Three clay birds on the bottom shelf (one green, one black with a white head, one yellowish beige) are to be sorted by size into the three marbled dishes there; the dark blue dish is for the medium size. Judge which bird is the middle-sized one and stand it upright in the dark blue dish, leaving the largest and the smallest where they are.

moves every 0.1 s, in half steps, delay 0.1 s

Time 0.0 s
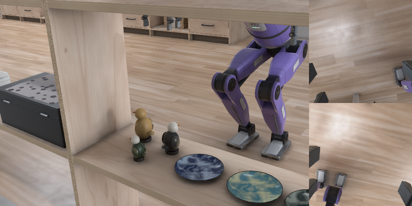C522 R503571621500600500422500562128e477525700 L621575528500600500422500562128e695530565

hold
R503508482497500503500
R508524454493500506500
R512536432490500509500
R513544418485502513500
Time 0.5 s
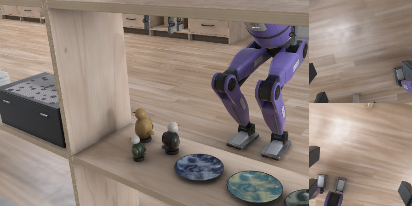C522 R504575612496600496422500562128e476525693 L621575528500600500422500562128e695530565

R515546411481502514500
R517546410480500516496e501506437
R517546410478500518500e506506432
R517546410476500519495e506516432
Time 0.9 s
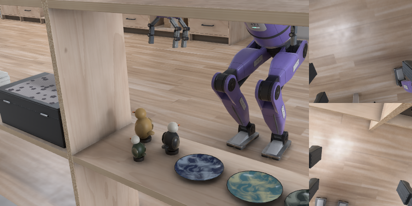C522 R508586593484597482423499564124e477527677 L621575528500600500422500562128e695530565

R516546408474500520500e508522431
R514546409474500520494e510522433
R516546408476500519500e515524427
R517546410476500519494
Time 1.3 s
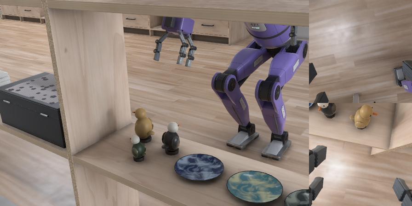C522 R511596572470589466423499564114e480532661 L621575528500600500422500562128e695530565

R517546410476500517500
R514546409478500517495
R515544411480500516500
R515544413481500516500
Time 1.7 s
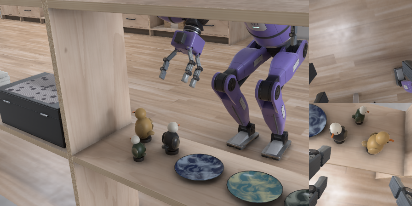C522 R515606552459578453424499565104e486541644 L621575528500600500422500562128e695530565

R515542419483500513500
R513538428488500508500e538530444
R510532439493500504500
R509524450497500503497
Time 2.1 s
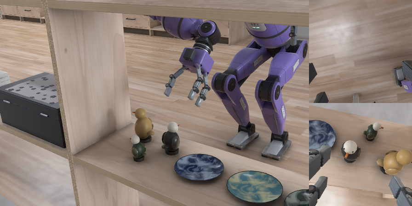C522 R518615536454571447425500566104e495548631 L621575528500600500422500562128e695530565

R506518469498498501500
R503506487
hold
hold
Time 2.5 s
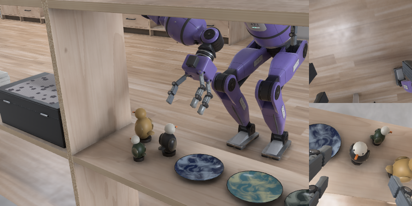C522 R519617532454571446424500565101e497550629 L621575528500600500422500562128e695530565

hold
hold
R482520478500508500500
R464544454500516500485
